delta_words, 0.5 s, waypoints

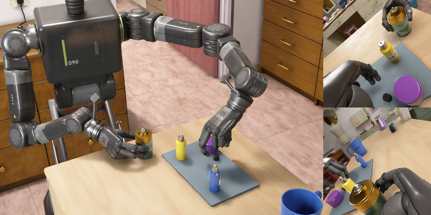R -93 802 1148, 93 35 14, 15 0 -99, 48, tips 15 12 124, 24 75 125, 7 75 126, -10 43 56, -21 42 51. L 130 787 1104, 0 100 0, 88 0 48, 59, tips 16 -10 125, 23 -83 126, 6 -83 126, -10 -41 66, -22 -39 60. Camera 841, -2 50 86, 100 4 0

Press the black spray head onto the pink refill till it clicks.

R right 0 tipaway 0 close 15t502514499i499492499m500492498r500500500l500500500 L left 1 down 26 tipaway 0 close 43t499479500i500524500m500525500r500500500l500500500
